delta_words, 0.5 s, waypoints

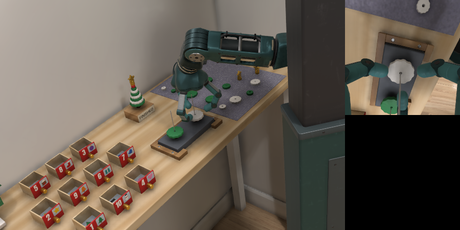R -56 691 1026, 0 100 0, 53 0 -85, 49, tips 0 -33 137, 28 16 137, -28 16 137. Base. Camera 1592, -10 55 83, 99 17 0

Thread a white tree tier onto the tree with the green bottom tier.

R left 12 up 64 away 52 cw 14t500500500i500500500m500500500 B501500500
